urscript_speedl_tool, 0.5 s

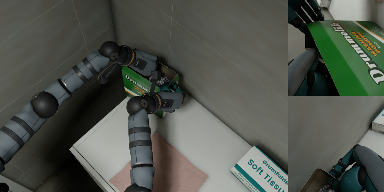R 73 950 517, 6 59 81, 93 25 -25, 5, tips 15 32 123, 21 51 126, 5 53 124, -13 50 122, -28 49 109. L -6 971 616, 21 74 63, -83 -20 52, 24, tips 16 -20 107, 16 -74 108, 6 -44 65, -10 -43 57, -22 -41 52. Camera 1166, -2 89 45, 100 3 0

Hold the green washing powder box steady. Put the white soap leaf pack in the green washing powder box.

speedl(in_tool([0.000, 0.000, 0.000, 0.00, 0.00, 0.00]), a=5) # right
rq_move(255) # right
set_thumb([0.000, 0.000, 0.000]) # right
set_index([0.000, 0.000, 0.000]) # right
set_middle([0.000, 0.000, 0.000]) # right
set_ring([0.000, 0.000, 0.000]) # right
set_little([0.000, 0.000, 0.000]) # right
speedl(in_tool([0.011, -0.004, 0.016, 0.00, 0.00, 0.00]), a=5) # left
rq_move(229) # left
set_thumb([0.000, 0.000, 0.000]) # left
set_index([0.001, 0.003, -0.001]) # left
set_middle([0.000, 0.000, 0.000]) # left
set_ring([0.000, 0.001, 0.002]) # left
set_little([0.000, 0.000, 0.000]) # left
